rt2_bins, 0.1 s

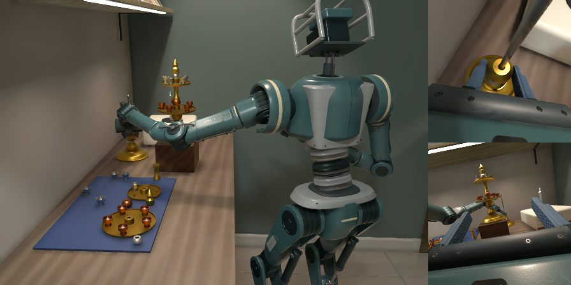R 305 74 212, 46 80 38, 87 -50 1, 110. L 580 616 106, 73 -13 -67, -17 -99 0, 45. Base. Camera -1004 775 577, 90 -32 -31, -33 -94 0

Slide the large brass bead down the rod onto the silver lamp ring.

0 128 128 128 128 128 128 0 128 128 128 128 128 128 125 128 128 128
